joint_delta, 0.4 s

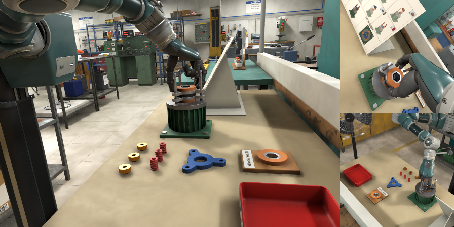R joints 106 49 -103 125 67 -61 59, 486 -51 138, -1 0 -100, 91 42 -1, 65, tips 15 7 124, 23 87 125, 7 87 125, -10 40 66, -21 39 60. Torso joints 609. Base. Camera 484 -772 264, -6 96 -28, 100 5 -7

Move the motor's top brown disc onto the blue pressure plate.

R501499500499501500499474t500519499i500488500m499490499r500501498l500500498 B500500500
